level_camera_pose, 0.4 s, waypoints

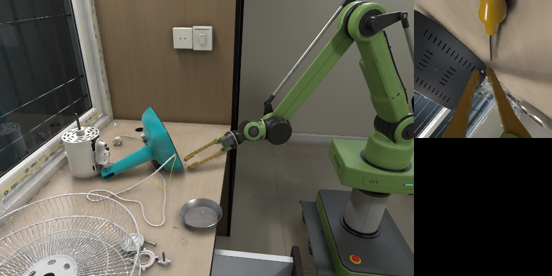R -65 573 912, -89 35 -30, 46 76 -46, 15. Camera 606, 0 46 89, 100 0 0
R484643478411535470546576454015

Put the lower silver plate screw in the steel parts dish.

R484643478415538465541509409015
